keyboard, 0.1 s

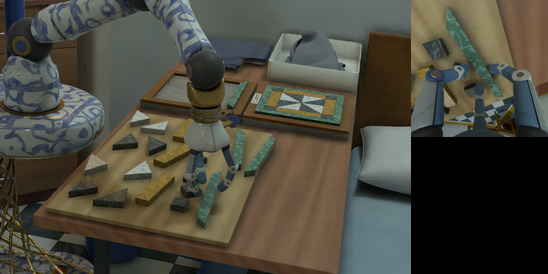R 53 671 1271, 9 100 -1, 34 -4 -94, 42, tips 0 -30 146, 25 15 146, -25 15 147. Base. Camera 723, 3 40 91, 100 -7 0

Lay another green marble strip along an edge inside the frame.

> f3 q1
